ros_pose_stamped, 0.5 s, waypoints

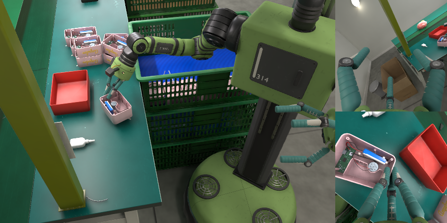R 269 -555 62, 59 -23 -77, 45 -70 55, 7. L 410 81 425, 53 -84 -7, -85 -53 -4, 102. Camera 829 108 867, -56 -39 -73, -56 83 0
right_pose: {position: {x: 0.2686, y: -0.5550, z: 0.0619}, orientation: {x: 0.887, y: 0.315, z: 0.257, w: 0.220}}
right_gripper: {position: 0.0066}
left_pose: {position: {x: 0.4103, y: 0.0814, z: 0.4250}, orientation: {x: 0.632, y: -0.368, z: 0.604, w: 0.316}}
left_gripper: {position: 0.1020}

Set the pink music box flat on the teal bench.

right_pose: {position: {x: 0.2687, y: -0.5550, z: 0.0458}, orientation: {x: 0.889, y: 0.310, z: 0.256, w: 0.219}}
right_gripper: {position: 0.0217}
